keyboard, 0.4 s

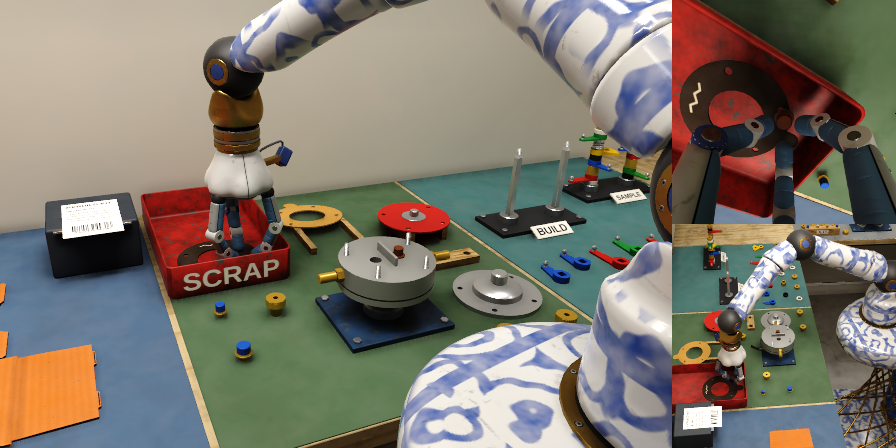R -121 390 750, 0 100 0, 40 0 -92, 21, tips 0 -19 147, 17 10 147, -15 8 146. Base. Camera 429, 1 42 91, 100 -3 0

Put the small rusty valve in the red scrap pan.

> d7 r53 s3 e12
